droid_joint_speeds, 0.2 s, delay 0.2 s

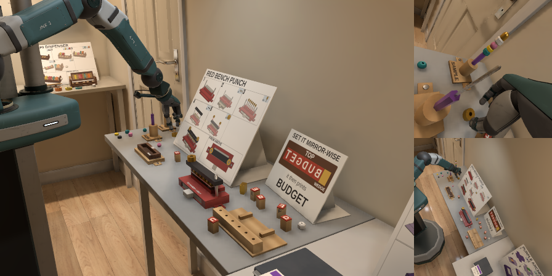R joints -98 60 80 2 -10, -46 673 45, 11 3 -99, -28 96 0, 18, tips 15 23 124, 15 70 125, 6 43 74. Torso joints 666. Base. Camera 1037 -275 474, -66 68 -32, 73 68 -3

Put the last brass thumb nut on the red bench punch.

[0.00, 0.00, 0.00, 0.00, 0.00, 0.81, 0.000, 0.000, 0.000, 0.000, 0.000, 0.000, 0.000, 0.000, 0.000, 0.000, 0.000, 0.000, 0.00]
